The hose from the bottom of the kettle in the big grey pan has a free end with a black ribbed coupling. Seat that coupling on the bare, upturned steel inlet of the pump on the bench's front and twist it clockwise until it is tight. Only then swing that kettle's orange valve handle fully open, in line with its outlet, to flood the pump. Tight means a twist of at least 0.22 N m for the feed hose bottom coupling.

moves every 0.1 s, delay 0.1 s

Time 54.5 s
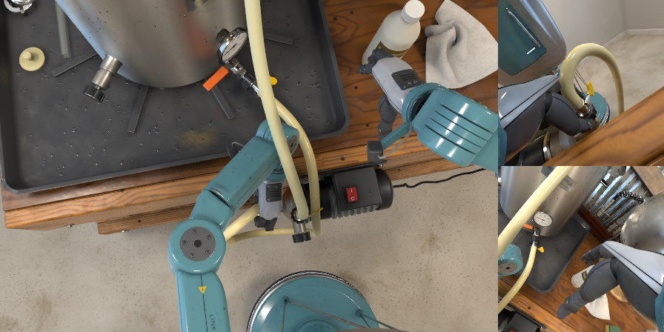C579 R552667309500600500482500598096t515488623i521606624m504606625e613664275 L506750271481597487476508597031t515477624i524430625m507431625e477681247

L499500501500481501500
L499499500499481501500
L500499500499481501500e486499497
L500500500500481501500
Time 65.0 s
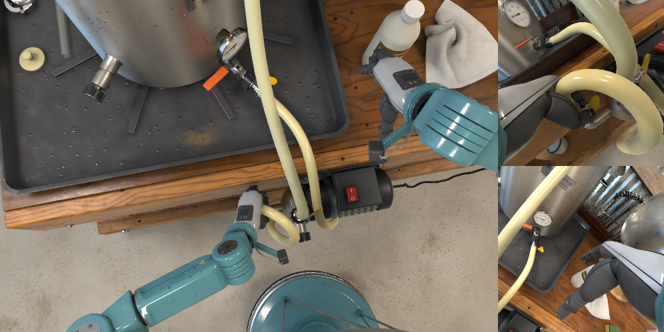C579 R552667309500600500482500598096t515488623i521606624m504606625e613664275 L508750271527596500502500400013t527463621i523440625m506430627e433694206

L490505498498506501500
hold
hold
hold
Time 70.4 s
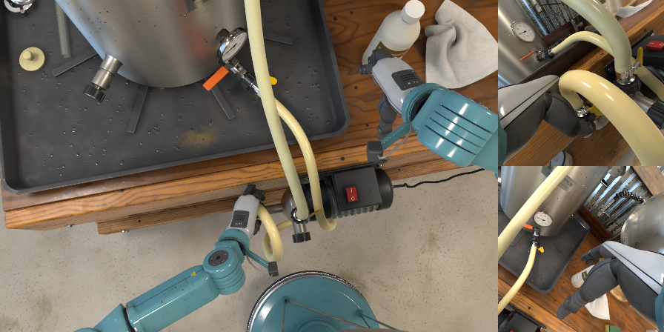C579 R552667309500600500482500598096t515488623i521606624m504606625e613664275 L505750270525596512498513401043t515482624i524424625m506424625e431695201

hold
Lt500496500i500504500m500504500
Lt500495500i500505500m500505500
Lm500505500
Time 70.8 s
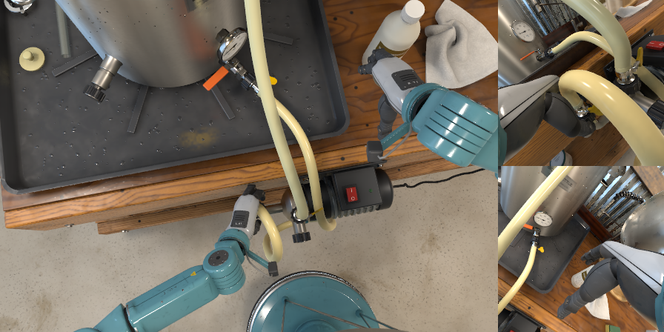C579 R552667309500600500482500598096t515488623i521606624m504606625e613664275 L505750270525596512498513401040t515481624i524426625m506426625e431695201

Lt500500501i500505500m500505500
Lt500502500i500505500m500500499
Lt500498500i500501500m500502499
Lt501485497i499505499m500507498
Lt502476494i498510497m499511496
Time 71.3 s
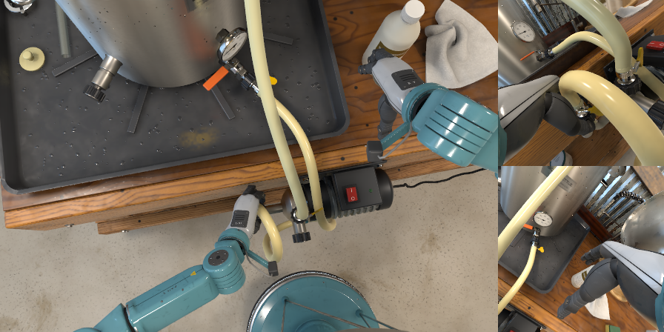C579 R552667309500600500482500598096t515488623i521606624m504606625e613664275 L505750271525596512498513401034t515478624i524430625m507429625e431695201

L500500500500501500500
L500500500500505500500t502478494i498512497m500513496
L500500500500509500500t502478494
L500501500500514500500t502477494i499512497
L500501501500517500500
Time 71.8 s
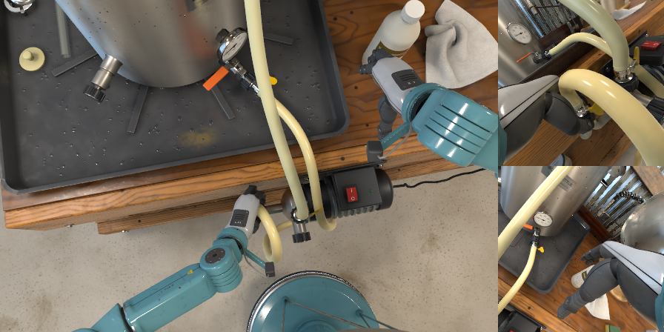C579 R552667309500600500482500598096t515488623i521606624m504606625e613664275 L505750270526596510488513402032t515477624i524431625m506430625e430692201

L500501501500518500500t502476494i498513497m499513496
L501500500500519500500t502473492i498514496m499514495
L501501500499519500500t503470491i498515496m499516495
L501501500499519500500t503470490e499476518
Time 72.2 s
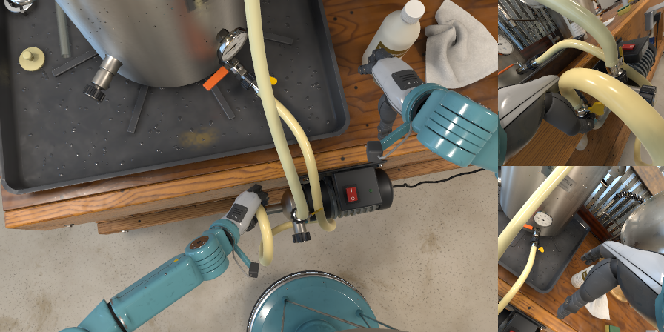C579 R552667309500600500482500598096t515488623i521606624m504606625e613664275 L505750271527596502462513408032t515477624i524431625m506430625e428685205

L501501500499519500500
L501501500499518500500
L500501501500518500500e505482518
L500501501500518501500
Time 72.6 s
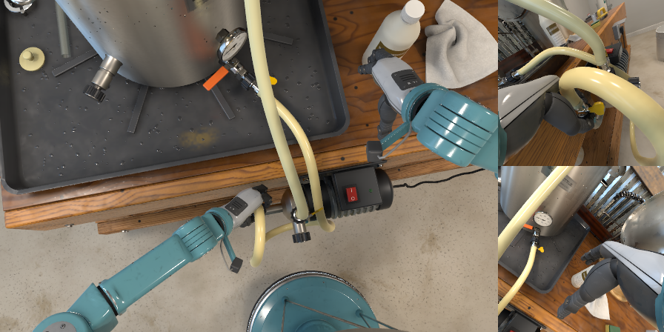C579 R552667309500600500482500598096t515488623i521606624m504606625e613664275 L505750271527596494439512422031t515477624i524432625m505430625e429675213

L501501501499519501500
L501501501499519501500
L501501501499519500500
L501501501500519500500
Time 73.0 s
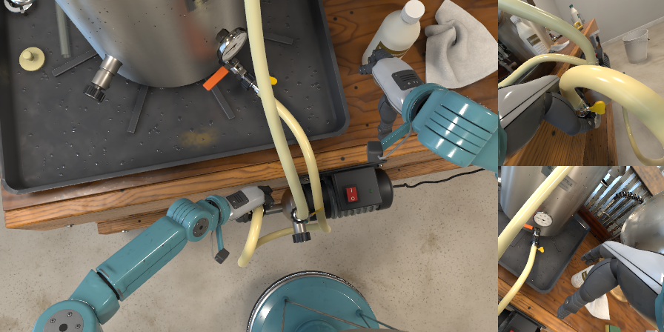C579 R552667309500600500482500598096t515488623i521606624m504606625e613664275 L505750271523596486420511441031t516478624i525432625m505431625e432678216

L501501501500519500500
L501501500499519501500t500469490m500514495
L502501500499519501500
L502501500500519501500
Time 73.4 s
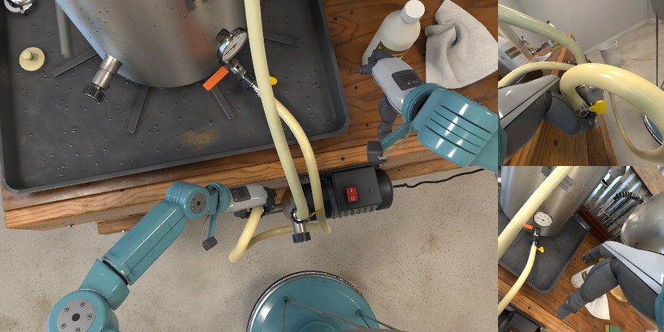C579 R552667309500600500482500598096t515488623i521606624m504606625e613664275 L505750271518596480407510465031t517478624i525432625m505432625e436681221

L501500500500517501500
L501500500500514501500e511500513
L501501500499510501500t499469490
L501501500499506501500
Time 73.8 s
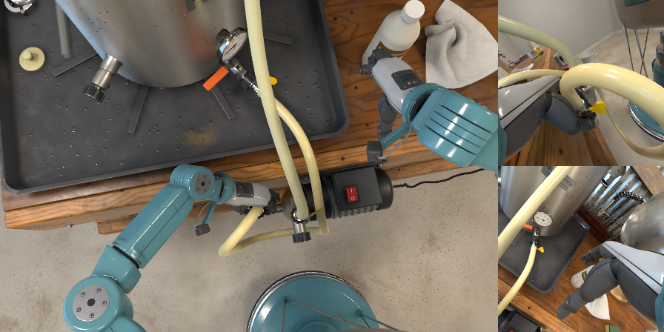C579 R552667309500600500482500598096t515488623i521606624m504606625e613664275 L505750271513596477401510487031t517478624i524432625m505432625e441682226

hold
L500500500500501500500
hold
hold
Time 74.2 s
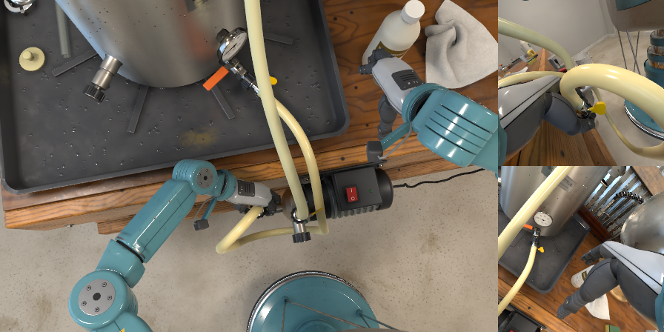C579 R552667309500600500482500598096t515488623i521606624m504606625e613664275 L505750271512596476401510490031t516478624i524432625m505432625e441682227

Lt499479495i498509498m501509497
Lt500495499i500502499m500502499
Lt500501500i500499500m500499500
Lt500501500i500499500m499499500
Lt500501500i500498500m500498500
Lt500502500i500498500m500498500
Lt500505499i500494500m500494500
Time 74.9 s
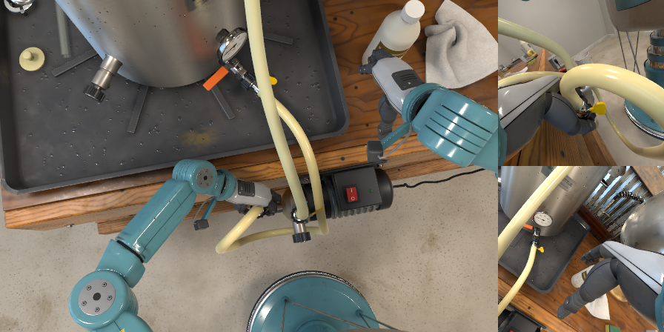C579 R552667309500600500482500598096t515488623i521606624m504606625e613664275 L505750271512596476401510490037t516481625i525429625m505429625e441682227

Lt499503499m501495500
Lt499501500i499496500m501497500
hold
Lt500498500
hold
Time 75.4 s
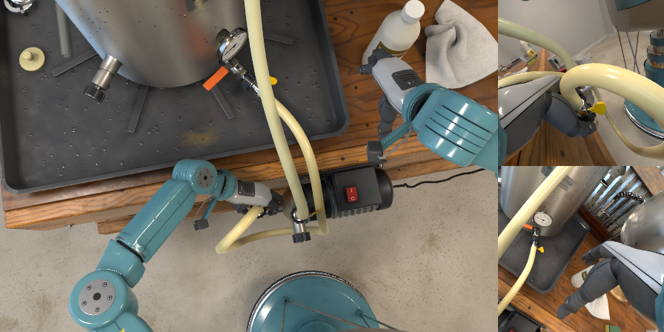C579 R552667309500600500482500598096t515488623i521606624m504606625e613664275 L505750271512596476401510490043t515482624i524424625m506424625e441682227

Lt500499500
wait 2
L501495504501496501500
L501490508502492501500
L502484511502487501500
L503480513502483502500
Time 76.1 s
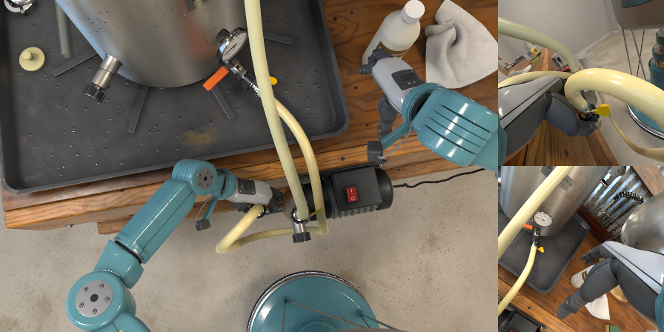C579 R552667309500600500482500598096t515488623i521606624m504606625e613664275 L505747273512597478402509482043t515483624i524424625m506424625e439680226

L504479514503481502500
L505481513503481502500e492480498
L507484512502482503500
L508486510502481503500
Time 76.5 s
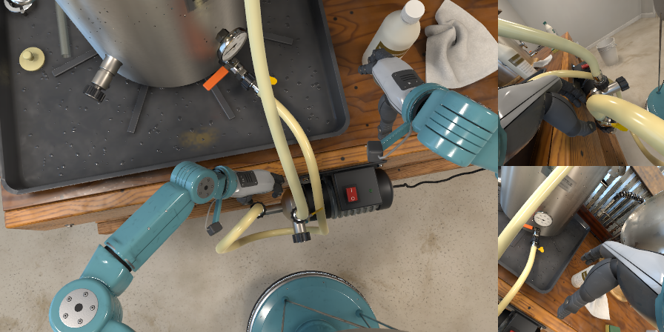C579 R552667309500600500482500598096t515488623i521606624m504606625e613664275 L507739279514598486410506457043t515483624i524424625m506424625e436671225

L510489508502481503500
L510492506502481503500
L510495504501481503500
L510496502501481503500
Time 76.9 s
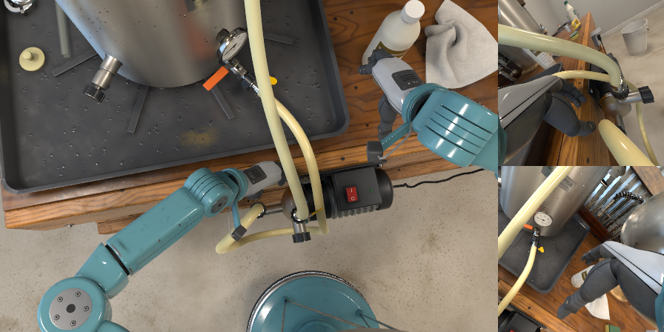C579 R552667309500600500482500598096t515488623i521606624m504606625e613664275 L511735283512599492425504434043t515483624i524424625m506425625e437663227

L509498499502482503500
L507500497503481503500
L505503495503481504500
L503504494503481504500
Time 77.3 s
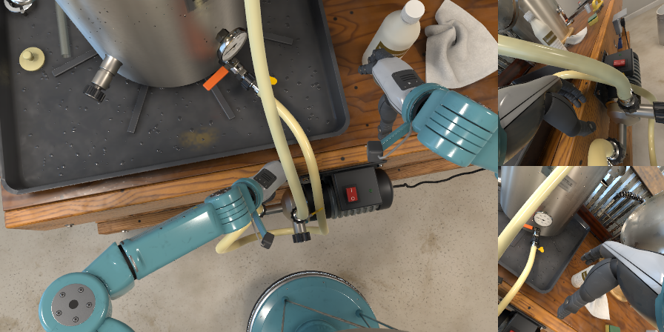C579 R552667309500600500482500598096t515488623i521606624m504606625e613664275 L515734282508600498446503416043t515483624i524424625m506425625e438665228

L501506491503481505500
L500508489504482506500
L498510488504483507500
L495511487503483508500
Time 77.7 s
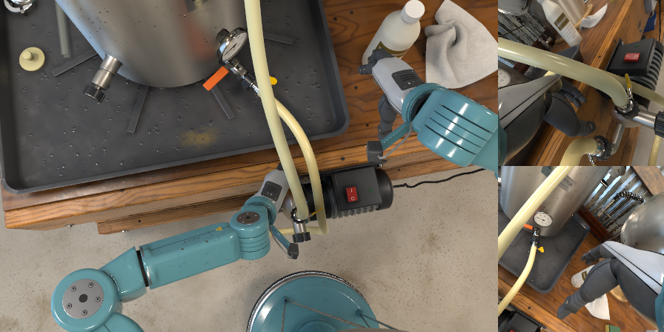C579 R552667309500600500482500598096t515488623i521606624m504606625e613664275 L515737278500600504470504405043t515483624i524424625m506425625e440672229

L493512487502483509500e515512510
L492514488502484510500e517511512
L490516489501484511500
L489517491499484511500
